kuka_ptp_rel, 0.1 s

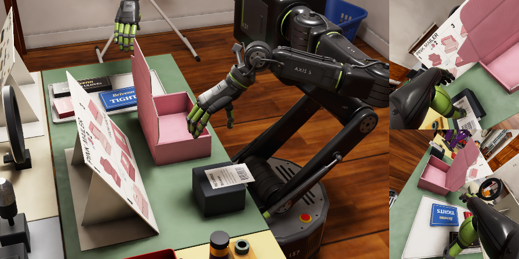R joints 67 67 -55 114 100 -71 -20, 425 -226 177, 0 1 -100, 46 89 1, 96, tips 15 -36 107, 21 130 107, 4 130 108, -13 131 105, -30 123 85. L joints 91 91 -78 124 81 -67 26, 406 361 199, 1 1 -100, -99 17 -1, 80, tips 15 1 124, 21 -94 126, 4 -94 125, -12 -95 122, -28 -95 107. Torso joints 293. Base. Camera 885 1380 984, -32 -75 -58, -92 39 0

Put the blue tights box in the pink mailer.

R: PTP_REL {A1 -0.63, A2 -1.54, A3 -0.50, A4 -1.32, A5 -0.11, A6 0.06, A7 -2.27}
R: SET_thumb({thumb_x 0.7, thumb_y 2.5, thumb_z 2.5})
R: SET_index({index_x 0.0, index_y -3.2, index_z 2.3})
R: SET_middle({middle_x -0.1, middle_y -2.0, middle_z 1.2})
R: SET_ring({ring_x -0.1, ring_y -3.0, ring_z 3.1})
R: SET_little({little_x 0.8, little_y -2.8, little_z 4.1})
L: PTP_REL {A1 -0.01, A2 -0.06, A3 -0.01, A4 -0.04, A5 -0.02, A6 -0.01, A7 0.01}
